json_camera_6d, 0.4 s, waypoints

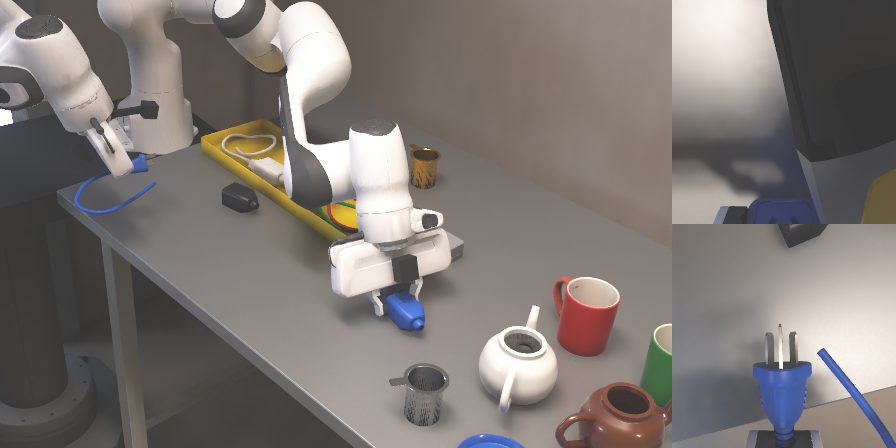R -376 -100 1532, 28 71 64, 48 48 -74, 10. L 95 124 1399, 14 97 22, 88 -22 42, 42. Camera 861, 4 -85 -53
{"right": {"position": [-0.376, -0.100, 1.532], "rotation": [0.833, -0.512, 0.211, 0.480, 0.478, -0.736], "gripper": 0.010}, "left": {"position": [0.095, 0.124, 1.399], "rotation": [-0.456, -0.132, 0.880, 0.879, -0.219, 0.423], "gripper": 0.042}}

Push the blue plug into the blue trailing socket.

{"right": {"position": [-0.376, -0.100, 1.532], "rotation": [0.833, -0.513, 0.210, 0.480, 0.477, -0.736], "gripper": 0.000}, "left": {"position": [0.000, 0.121, 1.390], "rotation": [-0.675, -0.056, 0.736, 0.704, -0.348, 0.619], "gripper": 0.032}}
